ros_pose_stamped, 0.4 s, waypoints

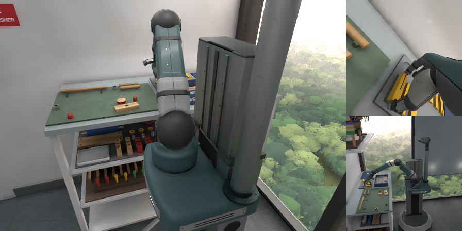R -57 -668 39, -12 0 -99, -2 -100 0, 46, tips 15 5 124, 15 87 125, 7 44 63. Base. Camera 221 479 460, -27 -83 -49, -95 31 1
pose: {position: {x: -0.0569, y: -0.6681, z: 0.0387}, orientation: {x: 0.998, y: -0.011, z: -0.062, w: 0.000}}
gripper: {position: 0.0457}
thumb: {thumb_x: 0.0153, thumb_y: 0.0052, thumb_z: 0.1241}
index: {index_x: 0.0154, index_y: 0.0874, index_z: 0.1254}
middle: {middle_x: 0.0066, middle_y: 0.0444, middle_z: 0.0632}
base: {forward: 0.0000, left: 0.0000, turn_left: 0.000}

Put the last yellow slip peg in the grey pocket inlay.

pose: {position: {x: -0.0567, y: -0.6677, z: 0.0340}, orientation: {x: 0.998, y: -0.011, z: -0.063, w: 0.001}}
gripper: {position: 0.0309}
thumb: {thumb_x: 0.0155, thumb_y: 0.0144, thumb_z: 0.1241}
index: {index_x: 0.0159, index_y: 0.0785, index_z: 0.1254}
middle: {middle_x: 0.0066, middle_y: 0.0445, middle_z: 0.0636}
